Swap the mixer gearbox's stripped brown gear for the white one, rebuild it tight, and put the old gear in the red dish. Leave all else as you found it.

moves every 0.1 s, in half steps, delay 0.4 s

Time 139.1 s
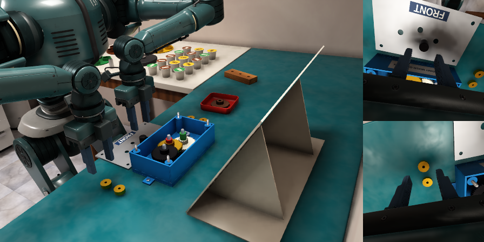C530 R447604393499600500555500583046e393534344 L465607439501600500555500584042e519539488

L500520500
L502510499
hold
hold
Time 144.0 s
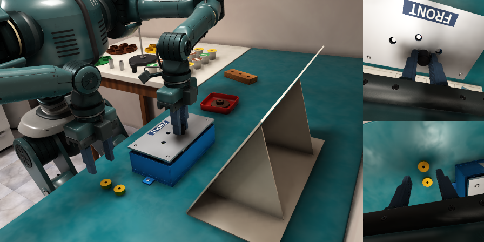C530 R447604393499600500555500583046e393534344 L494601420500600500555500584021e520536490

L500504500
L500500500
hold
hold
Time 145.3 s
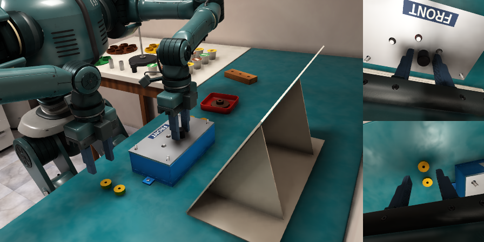C530 R447604393499600500555500583046e393534344 L494603420500600500555500584036e520537490

L533490586
L536498596e515488604
L536500598
L536500596
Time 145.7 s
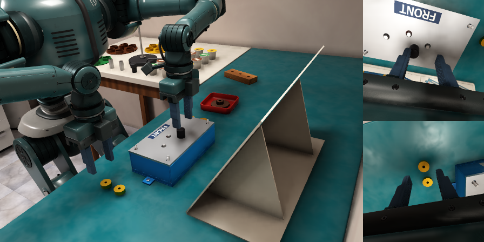C530 R447604393500600500555500583046e393534344 L496596427500600500555500584046e522534495

L535502594
L532514582
L524532562
L515542539
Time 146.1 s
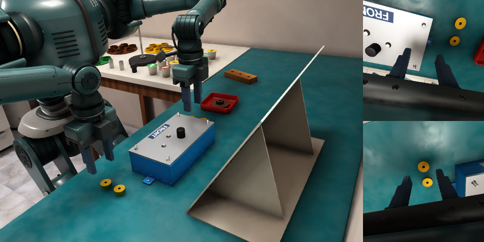C530 R447604393500600500555500583046e393534344 L504595447500600500555500584046e525532516

L507540519500500500500
L502528506
L501514502
hold
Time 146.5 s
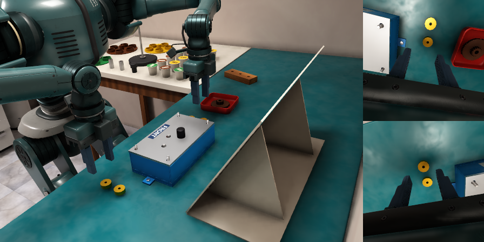C530 R447604393500600500555500583046e393534344 L510600463500600500555500584046e523534535

hold
hold
R500522500 L499522498
R500544500 L499544498
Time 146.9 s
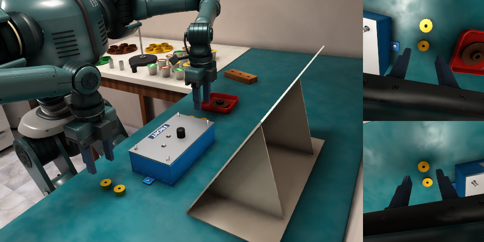C530 R447604393499600500555500583046e393534344 L511605465500600500555500584046e522537538

R500558500 L500558500
R500560500e511520501 L500560500e502520491
R498548501 L500548500
R500532500 L500532500
R500516500 L500516500
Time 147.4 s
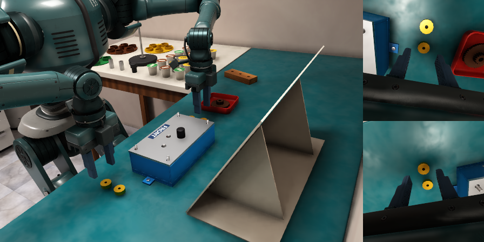C530 R447609393499600500555500583046e394536344 L511610464500600500555500584046e523539537

hold
hold
R500500500500500500472 L500498500500500500472
hold
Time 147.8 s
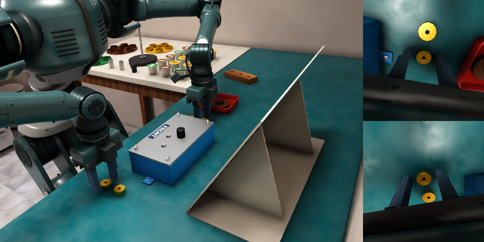C530 R447619393499600500555501583046e396540345 L511620464500600500555500584046e523543535

hold
hold
hold
hold
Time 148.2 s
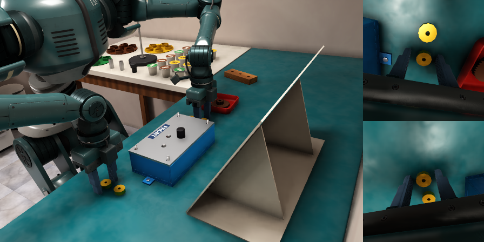C530 R447620393499600500555500583037e396541345 L511620464500600500555500584042e523543535

hold
R500500500500500500504
L500500500500500500504
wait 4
R500482500 L500484500
R500460500 L500464500500494500500
R502432501 L500448500500470500500
R504412501 L500442500500442500500
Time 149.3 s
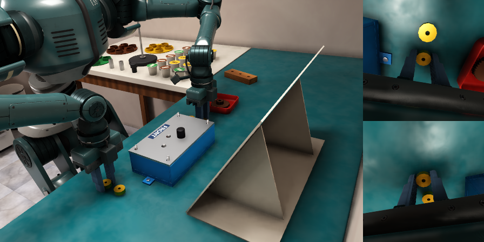C530 R447620393499600500555500583026e396541345 L511620464500600500555500584025e523543535

R513406509 L499440498500418500500
R524416518e524456505 L501442496500402500500e502476499
R542444532e555464511 L501446489501396502500e500472494
R556474544500498500500e578480519 L502452485501396502500
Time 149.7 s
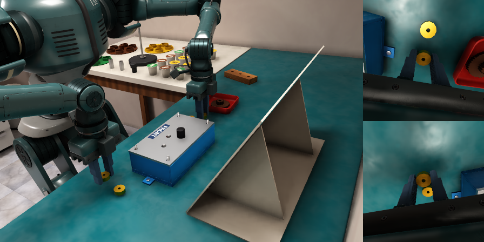C530 R447612393500600500555500583026e394537345 L511614464500600500547500589025e523541536

R564498550e591494528 L502460479500396500500
R564512550 L502470472502394499500
R545522535 L502482464500394500500
R523528516501498498500 L502494458500396500500
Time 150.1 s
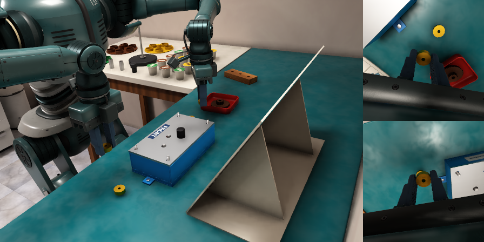C530 R452595397500600500555500583026e400528346 L511601463500600500481500598025e523536537

R508520506 L502498449500396500500
L503500445500396500500e505494446
L503500445499396498500
L503500445499396498500
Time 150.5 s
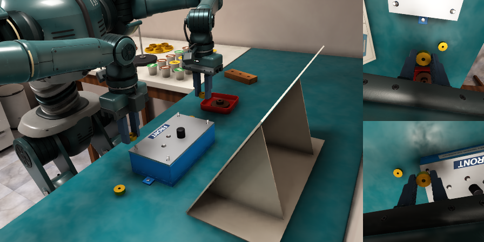C530 R465596407499600500554501584026e417529351 L511595457500600500417500556025e524533531

L503504451500394500500
L502510458498394501500
L503514468498396501500
L502518479500396500500
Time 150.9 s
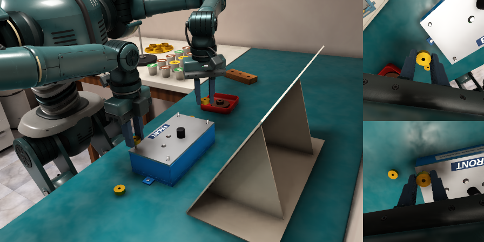C530 R466599408500600500554500584026e418530352 L512594446500600500402500483025e525533519

L501518487500396500500e499500488
L500514494500402500500e499502490
L500506500500438500500e499500498
hold
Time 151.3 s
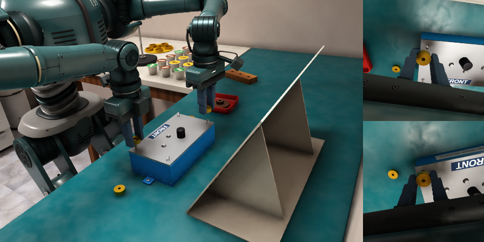C530 R466599408500600500554500584026e418530352 L513596437500600500442500418025e525534511

L501502502500496500500
hold
hold
hold
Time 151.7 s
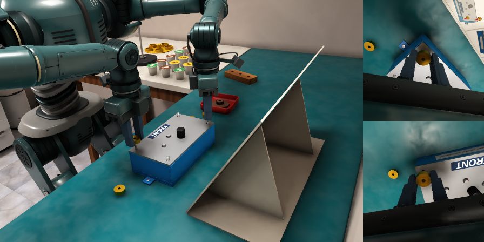C530 R466599408500600500554500584026e418530352 L513599435500600500503500400025e525535509

R500504500 L500502500502500499500
R500508500 L500506500
R500510500 L500508500
R500508500 L500508500
R498508501 L500508500
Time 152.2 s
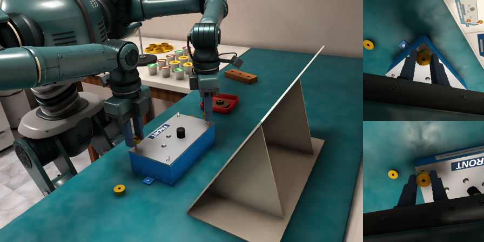C530 R466599408500600500554500584026e418531352 L513599435500600500505500400025e525535509

R500510500 L500508500
R500508500 L500508500
R500508500 L500508500
hold
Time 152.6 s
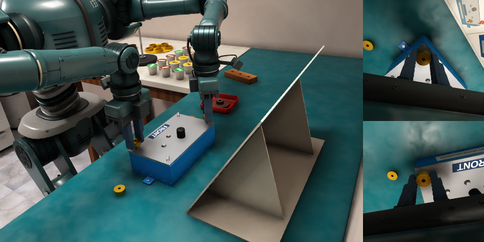C530 R466601408500600500554500584026e418532352 L513601435500600500505500400025e524535508

hold
R500504500500524500500 L500502500500524500500
R500504500498550501500 L500502500500550500500
R500504500499578502500 L500502500500578500500
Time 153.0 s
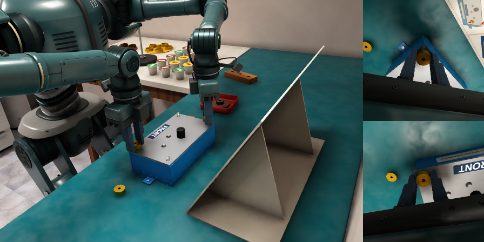C530 R466602408500600500554500584026e418533352 L513603435500600500505500400025e524536508

R500504500501600502500 L500502500500600500500
R500504500499612502500e499500498 L500502500500610500500
R499504498499614502500 L500502500500612500500
R499504498499614502500 L500502500501612502500
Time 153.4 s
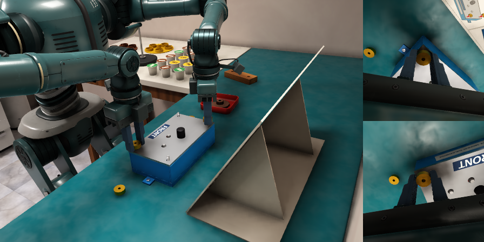C530 R466602408500600500567500574026e418533352 L513603435500600500488500401025e524536508

R499504498499612502500 L498502501501612502500
R499504498499612502500e502498501 L500502500500612500500e499494502
R499504498499614502500 L500502500500614500500
R499504498499614502500 L500502500500614500500
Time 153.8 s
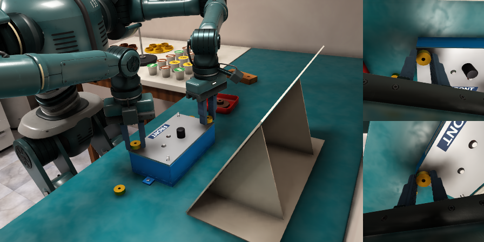C530 R466602408500600500600500506026e418533352 L513603435500600500422500438025e524537508

R499504498499614502500 L500502500500612500500
R499504498499614502500 L500502500501612502500
R499504498499614502500e502498501 L500502500501612502500
R499504498499614502500 L500502500500612500500
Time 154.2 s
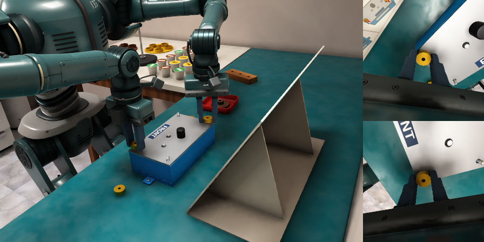C530 R466602408501600500572500431026e418533352 L513603435500600500401500516025e524536508

R499504498501612502500 L501502502500612500500
R499504498501612502500 L500502500500612500500e500496500
R499504498499614502500 L500502500500614500500
R500504500499614502500 L500502500500614500500
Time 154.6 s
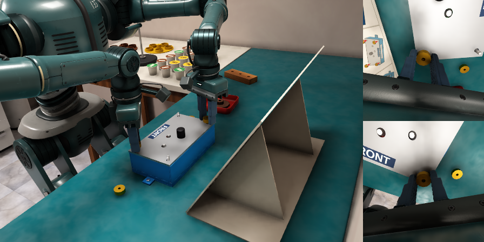C530 R466602408501600500497500400026e418534352 L513603435500600500446500584025e524537508

R500504500499614502500 L500502500500612500500
R500504500501614502500e500500500 L502502499500612500500
R500504500501610502500 L502502499500610500500
R500504500499590502500 L502502499500590500500
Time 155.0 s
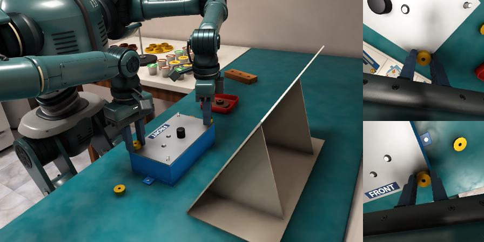C530 R466602408501600500425501434026e418535351 L513603435500600500526500597025e525536508

R500504500499562502510 L502502499500560500510
R500504500501514502508 L500502500500512500508
R500502500501466502500 L500500500500464500500
R498500501500424500500 L500498500500424500500
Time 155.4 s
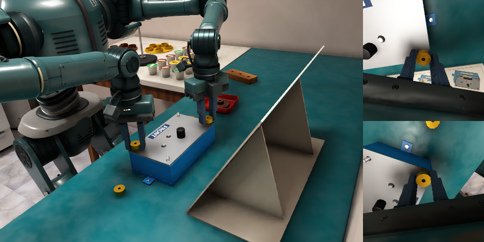C530 R466602408501600500401501511025e418535351 L513603436500600500588500547025e525537509

R500500500502400499500e501500502 L500500500500400500500e499494498
R500500500502390499500e500490500 L500500500500390500500
R499498498501388498500 L499498498500388500500
R500498500501386498500 L499498498500388500500
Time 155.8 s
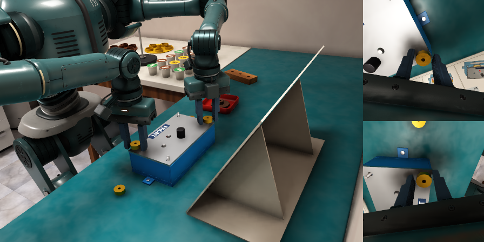C530 R466603407500600500403500524033e418536351 L513603436500600500594500535033e525537509

R500502500502388499500 L500504500500388500500
R502500499502388499500 L502500499500388500500
R500500500501388498500e501494502 L501500502500388500500
R500500500501388498500 L500500500500386500500
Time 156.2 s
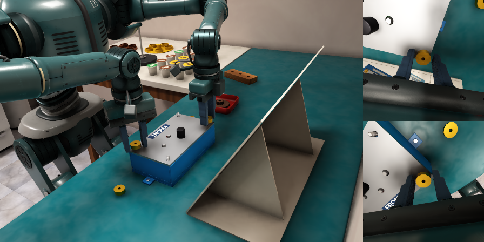C530 R466603407500600500414500449034e418535351 L513603435500600500542500591033e524536508

R500498500499388498500 L500500500500386500500
R500498500499388498500 L500498500500388500500
R498500501502386499500e502494501 L500500500500388500500e498492501
R500500500502386499500 L500500500500388500500
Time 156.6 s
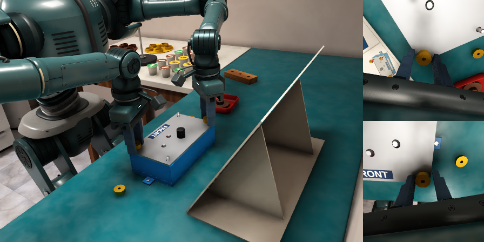C530 R466603407500600500490500400034e418534351 L513603435500600500452500588033e524537508

R500500500502388499500 L500502500500388500500
R500502500500388500500 L500502500500388500500
R500500500499388498500e500496500 L500500500500388500500
R500500500501388498500 L500500500500388500500
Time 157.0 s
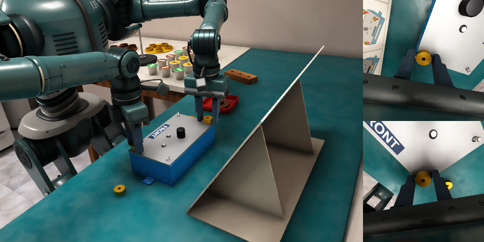C530 R466603408500600500559500419034e418534352 L513603435500600500406500533033e524537508

R500500500502388499500 L500500500500388500500
R500500500502388499500e502496501 L500498500500388500500e498492499
R500500500500392500500 L500500500500390500500
R500498500500410500500 L500500500500410500500
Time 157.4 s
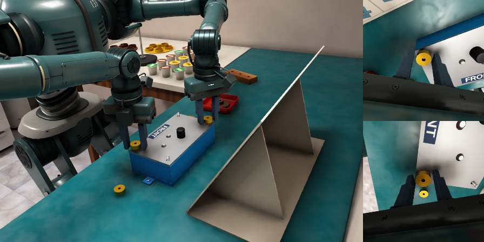C530 R466603408500600500599500490034e418534352 L513603435500600500412500453033e525537508

R500500500502438499488 L500502500500440500488
R500500500502488499500 L500500500500488500500
R500500500500536500500 L500500500500536500500
R499500498498576501500 L500500500502576499500
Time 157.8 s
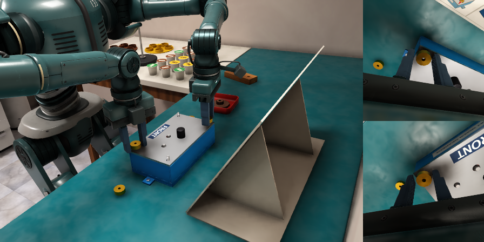C530 R466603407500600500575500566034e418533352 L513603435500600500475500403033e524536508

R499500498498602501500e503496503 L500500500500600500500
R499500498499612502500 L498500501500610500500
R499500498499612502500 L498500501500612500500
R499500498499612502500 L500500500500612500500e499492498
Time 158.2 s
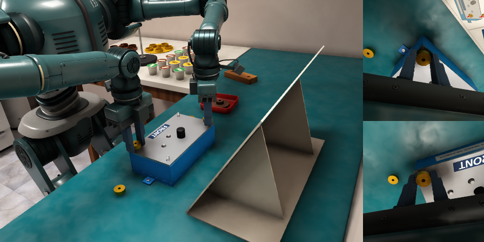C530 R466603408500600501566499575026e418533352 L513603435500600500488500401026e525537509

R499500498499612502500 L501500502500614500500
R499500498499614502500e500498500 L501500502500614500500
R499500498499614502500 L501500502500612500500
R499500498499612502500 L501500502500612500500
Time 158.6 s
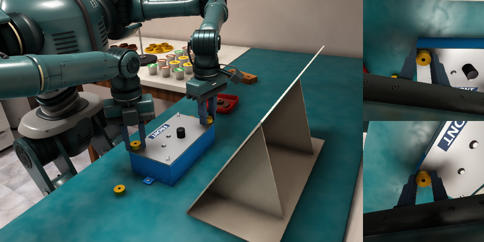C530 R466603408500600501600500507026e418534351 L513603435500600500422500438026e525537508

R499500498499612502500 L501500502500612500500
R499500498499612502500e500498500 L501500502500612500500
R499500498499612502500 L501500502500612500500
R499500498499614502500 L501500502500612500500e500494500
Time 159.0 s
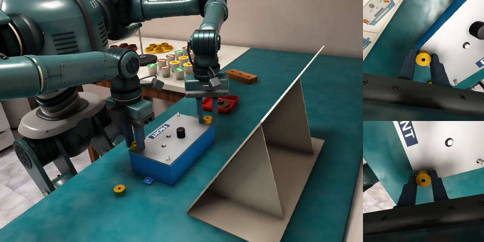C530 R466603408500600501572500431026e418534351 L513603435500600500401500516026e524537508

R499500498499614502500 L502500501500612500500
R499500498499612502500 L502500501500612500500
R499500498499612502500 L502500501499612498500
R499502498497612503500 L502500499499614498500
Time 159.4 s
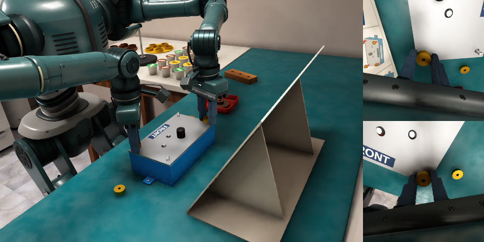C530 R466603408500600501498501400026e418534351 L513603435500600500446500584026e524537508

R499502498497612503500e505500503 L502500499500614500500
R499502498499614502500 L502500499500612500500
R499500498499610502500 L502500499500608500500
R499500498499590502500 L502500499500590500500
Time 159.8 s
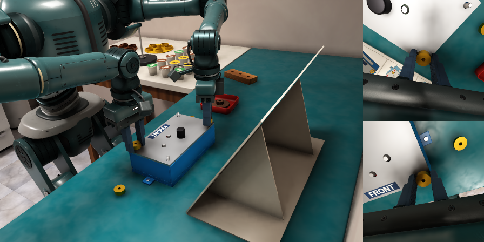C530 R466603408500600501425501434026e418535351 L513603435500600500525500597026e524537508

R499500498499564502500 L502500499499564498500
R499500498499534502500 L502500499500534500500
L500500500500512500500
hold
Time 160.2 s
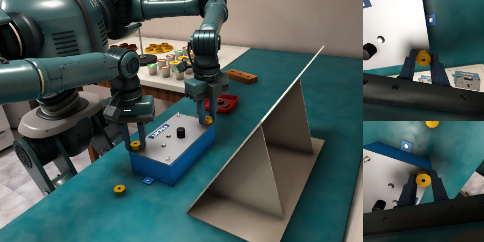C530 R466603408500600501401500511026e418536351 L513603436500600500588500547026e524537508

R499500498500500500500
hold
hold
R499500498500476500510e501492502 L500500500500478500510e501494498
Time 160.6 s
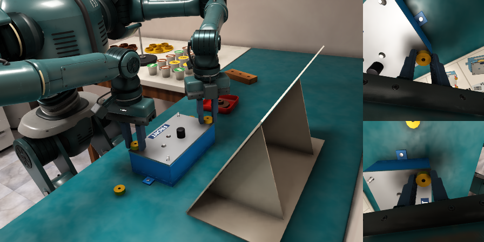C530 R466603408500600500409500540026e418536351 L513603436500600500598500518026e525537508

R499500498500450500508 L500500500500452500508
R499500498500420500500 L499500498500424500500
R499500498500398500500 L499500498500402500500
R499500498500388500500 L500500500500392500500
R499502498501384498500e501494502 L500500500500392500500
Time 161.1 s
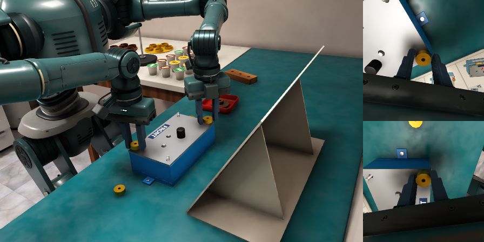C530 R466603408500600500405500530026e418536351 L513603436500600500596500529036e525537508

R500500500501384498500 L500500500500392500500e499496498
R500498500502386499500 L500500500500392500500
R500500500500388500500 L500500500500390500500
R500502500502388499500 L500502500500390500500
